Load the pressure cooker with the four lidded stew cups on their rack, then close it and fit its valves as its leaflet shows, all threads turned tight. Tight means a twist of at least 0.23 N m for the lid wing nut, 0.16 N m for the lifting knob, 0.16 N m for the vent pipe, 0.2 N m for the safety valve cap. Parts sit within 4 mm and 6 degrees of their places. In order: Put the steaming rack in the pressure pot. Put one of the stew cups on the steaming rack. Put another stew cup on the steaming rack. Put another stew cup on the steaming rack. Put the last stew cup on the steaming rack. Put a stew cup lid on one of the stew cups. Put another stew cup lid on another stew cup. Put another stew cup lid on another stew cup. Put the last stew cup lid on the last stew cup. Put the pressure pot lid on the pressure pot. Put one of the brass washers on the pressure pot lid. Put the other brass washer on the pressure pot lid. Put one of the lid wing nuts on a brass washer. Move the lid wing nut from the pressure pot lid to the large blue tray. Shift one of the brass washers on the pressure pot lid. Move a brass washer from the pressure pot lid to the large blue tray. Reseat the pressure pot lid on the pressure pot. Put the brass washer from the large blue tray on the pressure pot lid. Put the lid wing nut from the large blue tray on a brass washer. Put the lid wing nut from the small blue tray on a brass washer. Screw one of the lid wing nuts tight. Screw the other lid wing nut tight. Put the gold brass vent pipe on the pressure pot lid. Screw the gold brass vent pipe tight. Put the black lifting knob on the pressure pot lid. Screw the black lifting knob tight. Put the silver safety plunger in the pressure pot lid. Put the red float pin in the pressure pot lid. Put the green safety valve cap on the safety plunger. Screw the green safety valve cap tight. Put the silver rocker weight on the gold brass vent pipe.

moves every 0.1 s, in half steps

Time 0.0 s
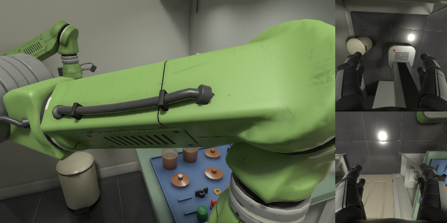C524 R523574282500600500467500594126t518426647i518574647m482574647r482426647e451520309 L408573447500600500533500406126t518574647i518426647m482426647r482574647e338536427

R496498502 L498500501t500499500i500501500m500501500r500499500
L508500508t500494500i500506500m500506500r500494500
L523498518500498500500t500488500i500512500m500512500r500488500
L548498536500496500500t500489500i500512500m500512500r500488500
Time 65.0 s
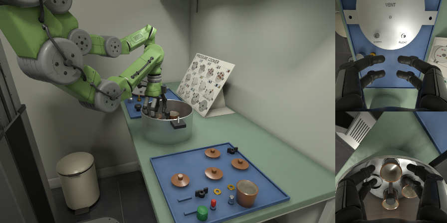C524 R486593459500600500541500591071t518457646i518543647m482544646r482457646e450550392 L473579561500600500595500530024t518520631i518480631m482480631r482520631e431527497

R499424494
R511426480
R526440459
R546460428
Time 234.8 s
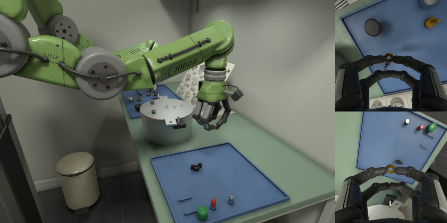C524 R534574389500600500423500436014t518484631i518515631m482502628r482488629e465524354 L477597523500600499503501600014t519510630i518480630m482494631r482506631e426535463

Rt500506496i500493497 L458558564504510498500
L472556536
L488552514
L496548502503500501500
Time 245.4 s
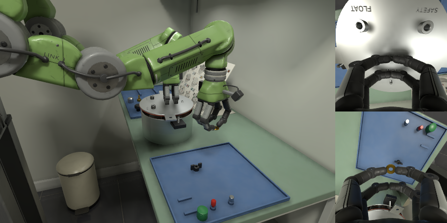C524 R534574389500600500423500436014t518485631i518515631m482502628r482488629e465524354 L504579452501600500488500599002t519510631i518492631m482495629r482505629e430538437

L498480501
L498480501
L497486499
hold
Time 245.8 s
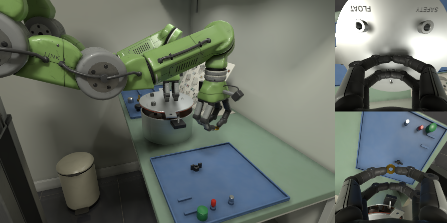C524 R534574389500600500423500436014t518485631i518515631m482502628r482488629e465524354 L504576452501600500488500599002t519510631i518492631m482495629r482505629e431537437

L497494497
hold
L497494499501500502500
hold
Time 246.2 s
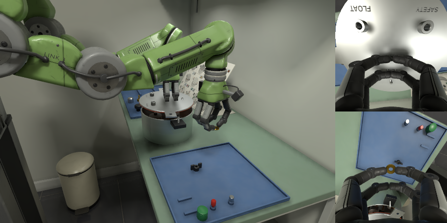C524 R534574389500600500423500436014t518485631i518515631m482502628r482488629e465524354 L503576452500600500488500599002t519510631i518492631m482495629r482505629e431537437

hold
L498494501500498500500
Ri500491495 L498494501498494501500
L499494503498490501500
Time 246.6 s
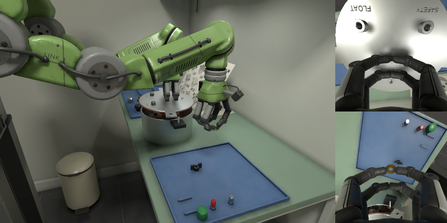C524 R534574389500600500423500436014t518485631i518515631m482502628r482488629e465524354 L504576452500600500486500599002t519510631i518492631m482495629r482505629e431536437

L499496503498488501500
L500496504497486499500
L500494504497484499500
L500494504497486499500
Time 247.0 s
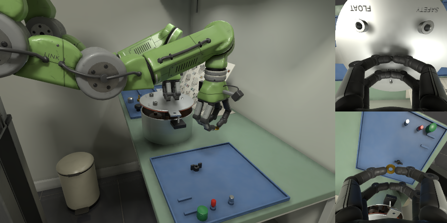C524 R534574389500600500423500436014t518485632i518515631m482502628r482488629e465524354 L504576453501600498478502597002t519510631i518492631m482495629r482505629e431537438

L497496503498488501500
L497500503500490500500
L499502503500492500500
L498502501
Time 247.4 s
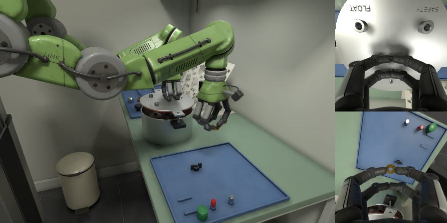C524 R534574389500600500423500436014t518485632i518515631m482502628r482488629e465524354 L504577454501600498469502595002t519510631i518492631m482495629r482505629e431537438

L497502499
L497500499
L497498499
hold
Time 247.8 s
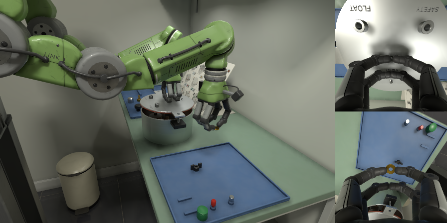C524 R534574389500600500423500436014t518485632i518515631m482502628r482488629e465524354 L504578454501600497469503595002t519510631i518492631m482495629r482505629e431538438

Li501527476
hold
hold
hold
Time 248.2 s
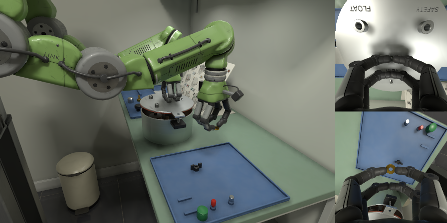C524 R534574389500600500423500436014t518485632i518515631m482502628r482488629e465524354 L504578454501600498469503595002t519510631i518492631m482495629r482505629e431538438

L499496498
hold
hold
L497498499
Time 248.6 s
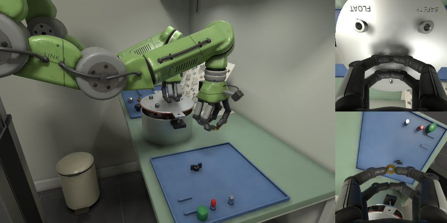C524 R534574389500600500423500436014t518485632i518515631m482502628r482488629e465524354 L504578454501600498469503595002t519510631i518492631m482495629r482505629e431538438

L497500499
L497504499
L497504499
Rt500505496i500492496 L497506499
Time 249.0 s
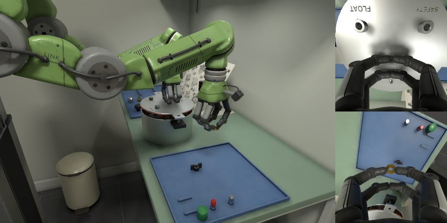C524 R534574389500600500423500436014t518485632i518515631m482502628r482488629e465524354 L504580454501600497469503595002t519510631i518492631m482495629r482505629e431539438

L497506499
L497506499
L497506499
L497506499
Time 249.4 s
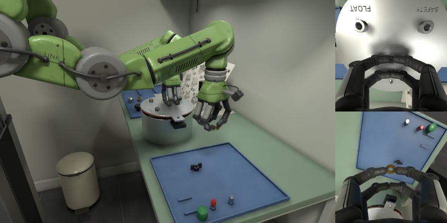C524 R534574389500600500423500436014t518485631i518515631m482502628r482488629e465524354 L504582454501600498469503595002t519510631i518492631m482495629r482505629e430539438

L497506499
L497506499
L497506499t499483487i501527475
L497504499i501527475
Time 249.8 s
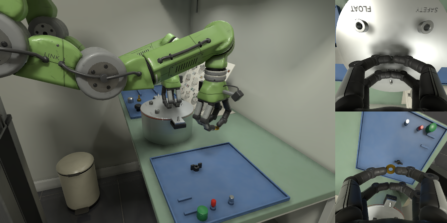C524 R534574389500600500423500436014t518485631i518515631m482502628r482488629e465524354 L504585454501600498469503595002t519510631i518492631m482495629r482505629e430540438

Li501527476
Lt501483487i501527476
hold
hold
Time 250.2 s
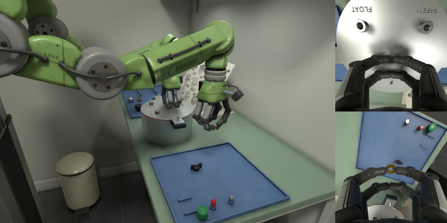C524 R534574389500600500423500436014t518485631i518515631m482502628r482488629e465524354 L504585454501600497469503595002t518510631i518492631m482495629r482505629e430540438

R485498515 L497500499t500491494i501515489m500513491r500486491
R469496535 Lt499499500i500501500m500501500r500499500
R448496561500502500500 L497498499t499501500i500499500m500499500r500501500
R433498583 Lt499502500i500498500m500499500r500501500
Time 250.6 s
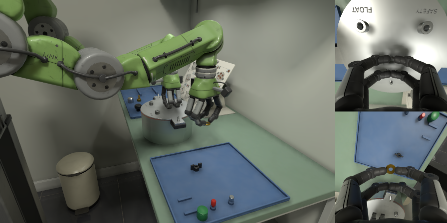C524 R527574398500600500422500437014t518485631i518515631m482502628r482488629e463524356 L504585454501600498469503595005t518512631i518491631m482493630r482507630e430540438

R420502602500502500500 Lt500502499i500498499m500499499r500501499
R414508609 L497498499t500502499i500498499m500498499r500502499
R416514603503504501500 L497494499t500508500i500491500m500491500r500510500
R426518591 L498490501t500512501i500487500m500486501r500515501
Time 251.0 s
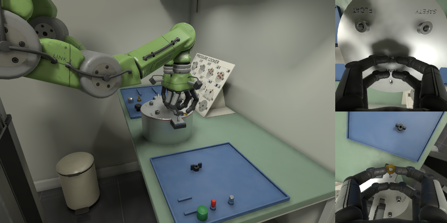C524 R511576419501600499421500439014t518485631i518515631m482502628r482488629e460526362 L504585454501600497469503595016t518518631i518486631m482488629r482512629e430540438

R447518564 L495480504503500501500t501508501m500487501
R468516538 L491470515507500501500t501503500m500492501
R483510516 L479468537504504500500
R492504506 L465470565503510501500
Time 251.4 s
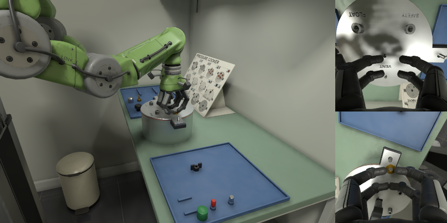C524 R505579427500600500421500439014t518485631i518515631m482502628r482488629e459528366 L501579459501600500471500596030t519523631i518477631m482478630r482522630e430539439

L450476591501514502500r500501500
L443482605500516500500m500499500
L441488612500516500500
L442490614501516502500
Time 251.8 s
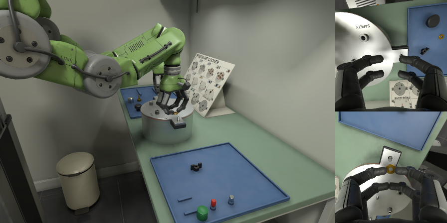C524 R505579427500600500421500439014t518485631i518515631m482502628r482488629e458528366 L491576481501600500482500598030t519523631i518477631m482477630r482523630e426537445

L439496613501516502500
L441498612501516502500
L441502612503514501500
L442504609503514501500
